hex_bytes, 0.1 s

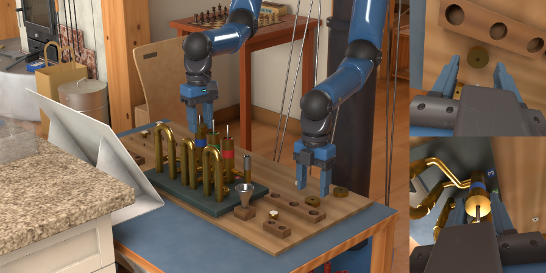R -32 662 1741, 0 100 0, 82 0 57, 39. L 252 769 1557, -1 100 0, -76 0 65, 56. Base. Camera 829, -1 37 93, 100 3 0

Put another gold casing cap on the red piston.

8008008007FC7F8AA7FFF800800800800800800665800800800
